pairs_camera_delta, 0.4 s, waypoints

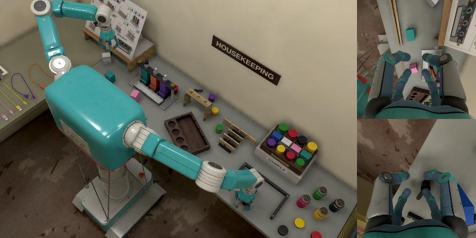R 302 403 1564, -10 68 73, 82 -36 44, 40, tips 0 -27 123, 27 0 123, 0 27 123, -26 0 123. L -375 -393 1785, -3 56 83, -3 -83 56, 35, tips 0 24 123, 24 0 123, 0 -24 123, -24 0 123. Base. Camera 1545, 4 -56 -83

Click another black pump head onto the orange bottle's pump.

R: position x=-8 y=+2 z=+1 rotation rx=-0.2 ry=-0.3 rz=+0.3 grip=+1 thumb thumb_x=+0 thumb_y=+0 thumb_z=+0 index index_x=+0 index_y=+0 index_z=+0 middle middle_x=+0 middle_y=+2 middle_z=+1 ring ring_x=+0 ring_y=+0 ring_z=+0 | L: position x=+0 y=+0 z=+0 grip=+1 thumb thumb_x=+0 thumb_y=+0 thumb_z=+0 index index_x=+0 index_y=+0 index_z=+0 middle middle_x=+0 middle_y=-1 middle_z=+0 ring ring_x=+0 ring_y=+0 ring_z=+0 | base forward=+0 left=+0 turn_left=+0.0
